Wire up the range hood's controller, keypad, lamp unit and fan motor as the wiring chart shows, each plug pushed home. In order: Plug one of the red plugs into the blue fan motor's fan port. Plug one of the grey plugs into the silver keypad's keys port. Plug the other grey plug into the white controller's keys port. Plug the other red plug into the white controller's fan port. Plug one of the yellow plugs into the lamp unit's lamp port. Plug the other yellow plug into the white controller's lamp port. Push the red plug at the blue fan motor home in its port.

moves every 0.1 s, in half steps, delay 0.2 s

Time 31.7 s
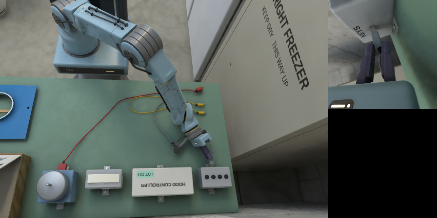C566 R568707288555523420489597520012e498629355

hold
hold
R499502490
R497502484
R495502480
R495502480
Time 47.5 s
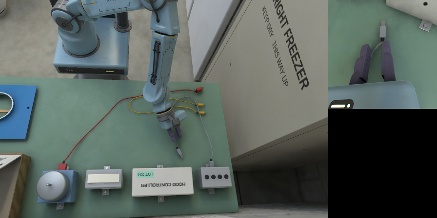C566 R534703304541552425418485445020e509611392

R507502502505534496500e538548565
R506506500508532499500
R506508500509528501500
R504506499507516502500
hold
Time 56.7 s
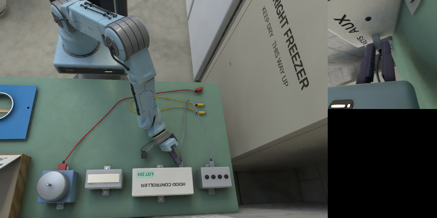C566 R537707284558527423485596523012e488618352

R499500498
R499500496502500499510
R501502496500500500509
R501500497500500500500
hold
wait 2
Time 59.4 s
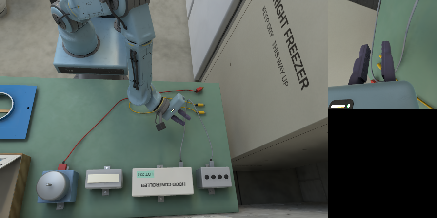C566 R542693321584539463447571453021e487598371

R509500544480468509500
R509500544480468509500
R510500541481470507500
R510500541479470505500
R510502541477472506500
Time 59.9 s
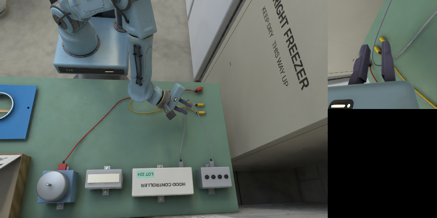C566 R545692334589542483460554426021e488597375

R510502541479472505500
R510502541477472506500
R509502539476472504500
R510504541475472502500
R509506539475474502500
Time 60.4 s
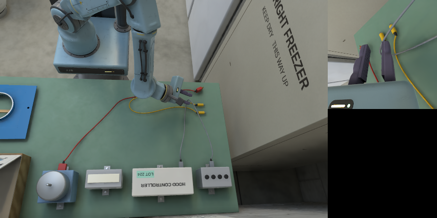C566 R548693345590544497481534408021e491596380

R509506539473474503500
R512506540473474503500
R511508537473476501500
R511510537473476501500
R513512538471476502500e525508534
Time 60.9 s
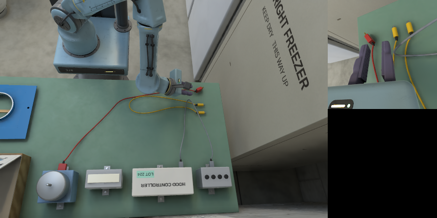C566 R550694355588546508504509401021e495597386

R515514537471478502500e528512537
R518522534475480500500
R518526528479484501500
R512518517487492500500
hold
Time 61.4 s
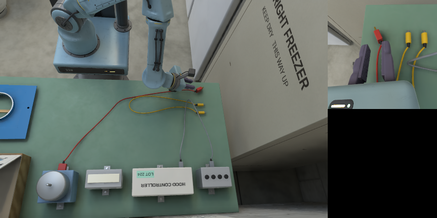C566 R554700364586550514524485404021e502601394

R500500500500500500500
hold
R502500499
R513502500503500501500
R522506501
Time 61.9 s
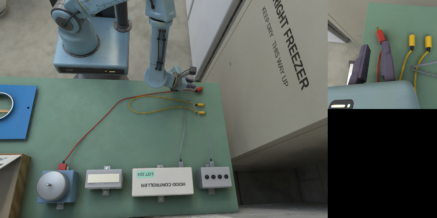C566 R555700365585550513525483405021e503601395

R529506503503498501500
R526508502504498501500
R519514500503500501500
R510522499
R506522498
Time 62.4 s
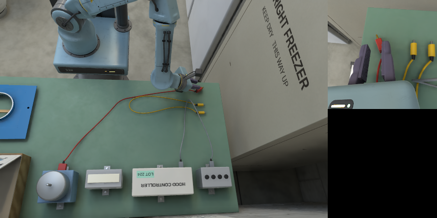C566 R561702365585551515526486404021e505604395

R501518497
R501516497
R501516497
hold
hold
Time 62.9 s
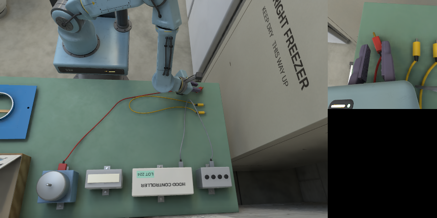C566 R562707364585551515525486404021e508608393

hold
hold
R498500501
R496500501
hold
hold
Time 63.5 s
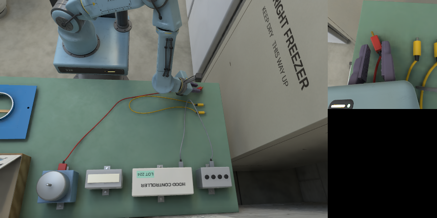C566 R562708365585551515525486404021e508609393

R500500500500500500479
hold
hold
hold
hold
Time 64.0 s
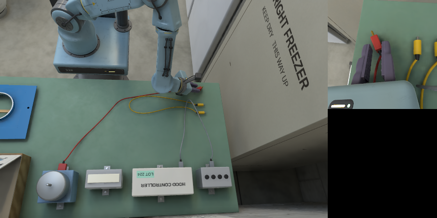C566 R562708365585551515525486404014e508609393

hold
hold
hold
R491478493509506497500
R483458483519514493500
R477456476524520490500
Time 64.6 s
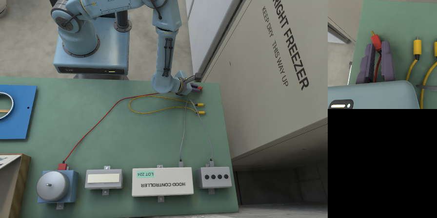C566 R561706364585550515523489403013e507607392

R476468474526522489500
R476476473526524489500
R476478473526524489500
R474482473526524489500
R473486471526524489500
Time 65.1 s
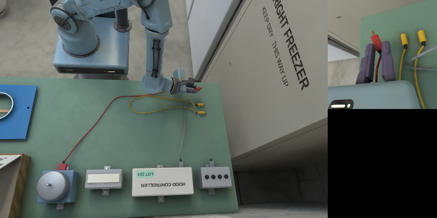C566 R555697357592539506503510401013e499602383

R473486471526524489500
R472488469526524489500
R472490469526524489500
R472490469526524489500
R472490469526524489500
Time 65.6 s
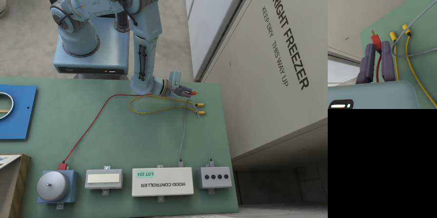C566 R547694349595529493482535408013e492600375

R472492468526524489500
R470494468526524489500
R469496466526526489500e482500479
R468496464524526490500
R469498466524524490500
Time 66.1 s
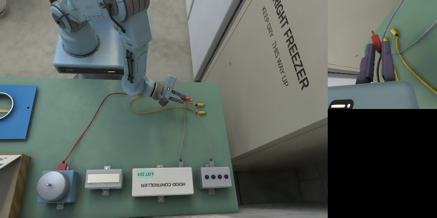C566 R539692341594523477467558425013e486599367

R467498465524524490500
R466500463524526490500
R465502461524526490500
R465502461523526488500
R463504460523526488500
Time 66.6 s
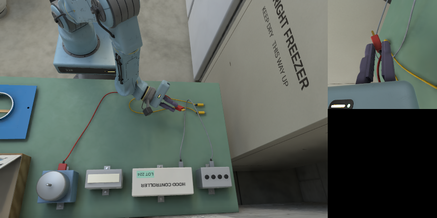C566 R531691331589522460459576450013e479599361

R463504460523526488500
R460506457523526488500
R460508457523526488500
R458512453523526488500
R458512453521526488500
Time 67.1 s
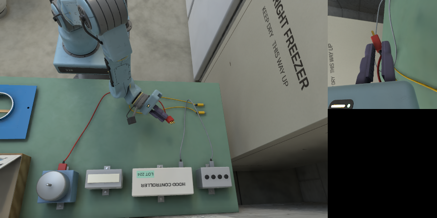C566 R520693320580522444460589479013e473600355

R456514452521526488500
R454516448521526486500
R453520444520526485500
R452524443522526484500
R451530439522526484500
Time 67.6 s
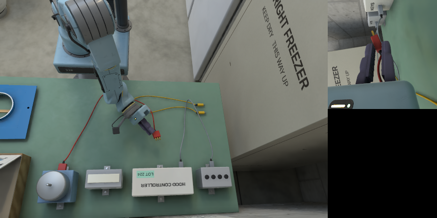C566 R508697306567526431470595506013e466603348

R452532436518524485500
R463534443513518489500
R476530455510512492500
R489518474
R497506491502502499500
